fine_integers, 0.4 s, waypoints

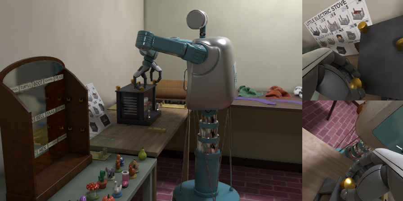R 411 -140 252, 20 -4 -98, -96 18 -21, 22, tips 14 28 124, 25 64 125, 7 66 125. L 414 143 252, -16 -13 -98, -75 -62 20, 21, tips 16 -27 124, 24 -63 125, 6 -64 125. Base. Camera -250 2172 644, 28 -94 -22, -96 -28 0
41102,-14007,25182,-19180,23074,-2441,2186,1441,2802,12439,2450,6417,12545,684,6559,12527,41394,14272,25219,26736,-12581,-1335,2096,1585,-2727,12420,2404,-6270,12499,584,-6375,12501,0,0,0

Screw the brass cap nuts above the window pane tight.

41102,-14007,25182,-6852,30009,-3218,706,1647,4100,12140,2247,5672,12345,584,5964,12327,41394,14272,25219,18457,-23684,-2465,737,1615,-3940,12057,2305,-5685,12324,573,-5825,12286,8,3,0
